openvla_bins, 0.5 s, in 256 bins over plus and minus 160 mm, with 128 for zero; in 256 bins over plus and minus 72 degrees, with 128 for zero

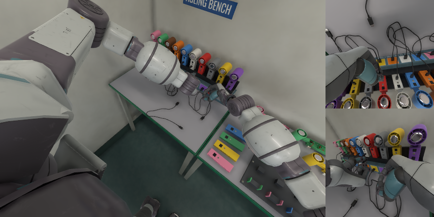R 243 -83 843, -63 14 77, 45 -74 50, 0, tips 24 45 133, 28 61 134, 9 56 79. L 192 -196 872, 35 -72 60, -14 -68 -72, 0, tips 21 -46 153, 25 -68 155, 9 -55 79. Base. Camera 744, 0 -57 -82

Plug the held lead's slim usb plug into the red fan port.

128 128 128 128 128 128 0 128 128 128 128 128 128 128 128 128 146 112 143 128 128 129 0 128 128 128 128 128 128 128 128 128 128 128 128
